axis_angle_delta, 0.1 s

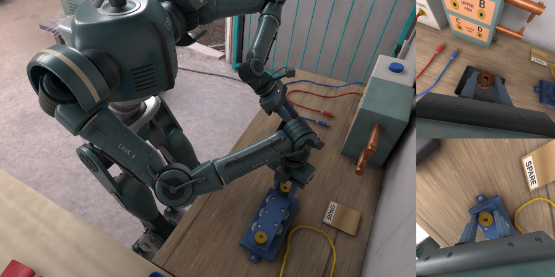R 511 1 63, 0 0 -100, 97 -24 0, 36. L 440 234 110, 69 14 -71, 19 -98 -1, 35. Base. Camera 596 -517 768, -37 59 -72, 86 52 -2

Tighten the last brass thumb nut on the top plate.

right position: 0.0 0.0 0.0; rotation: 0.00 0.00 1.00 2.0; gripper: 4.3
left position: 0.0 0.0 0.0; gripper: 0.0
base: 0.0 0.0 0.0
